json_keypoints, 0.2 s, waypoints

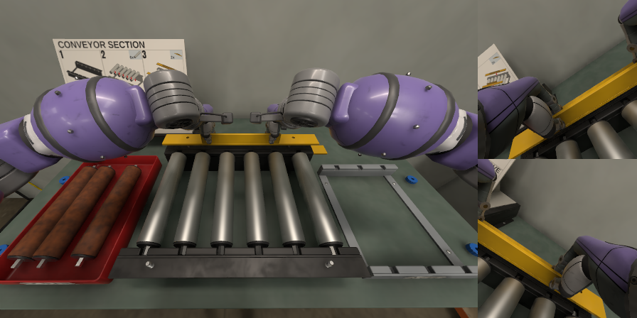R 549 -95 149, 14 0 -99, 99 1 14, 0, tips 15 36 124, 24 50 126, 6 50 125, -10 42 56. L 548 87 149, 15 0 -99, -99 -1 -15, 0, tips 15 -37 123, 24 -51 126, 6 -51 125, -10 -43 56. Base. Head 0 47. Camera 184 1 446, 68 0 -73, 0 -100 0
{"right": {"points": [532.2, -94.1, 268.0, 538.7, -94.7, 147.8, 558.5, -94.5, 150.5], "thumb": [15.4, 36.4, 123.6], "index": [24.3, 50.0, 125.7], "middle": [6.3, 50.3, 124.7], "ring": [-10.3, 42.4, 56.2]}, "left": {"points": [530.2, 87.5, 268.0, 537.8, 86.8, 147.8, 557.5, 87.0, 150.7], "thumb": [15.1, -37.3, 123.5], "index": [23.9, -50.8, 125.6], "middle": [6.2, -51.5, 124.6], "ring": [-9.8, -42.9, 55.7]}, "base": [0.0, 0.0, 0.000], "head": [-0.001, 0.821]}

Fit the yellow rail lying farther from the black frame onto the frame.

{"right": {"points": [531.1, -91.4, 268.1, 537.3, -91.8, 147.9, 557.2, -91.6, 150.6], "thumb": [25.0, 88.3, 84.4], "index": [13.1, 19.0, 106.7], "middle": [3.0, 25.0, 106.4]}, "left": {"points": [529.7, 89.9, 267.6, 536.5, 89.8, 147.4, 556.3, 90.0, 150.2], "thumb": [24.2, -87.3, 86.6], "index": [14.8, -21.3, 108.0], "middle": [3.4, -25.7, 105.6], "ring": [-9.8, -42.9, 55.6]}, "base": [-0.1, -0.2, 0.000]}
